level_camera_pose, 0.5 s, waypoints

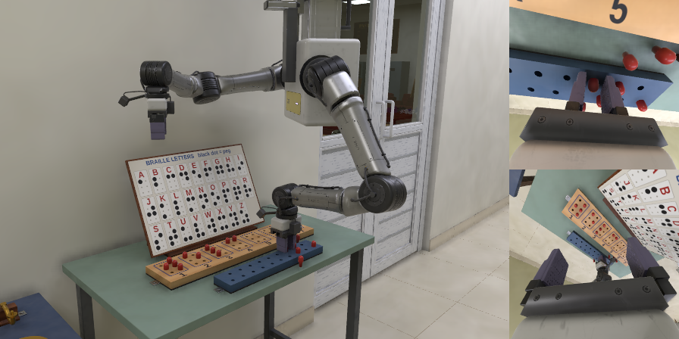R -284 184 1293, 0 100 0, -15 0 99, 94. L 106 564 1342, 0 100 0, 73 0 69, 26. Base. Camera 581, 0 22 98, 100 -1 0
R429546573500600500485500599094 L527641585500600500573500569026 B500500500

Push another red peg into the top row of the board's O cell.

L526641585500600500573500569000
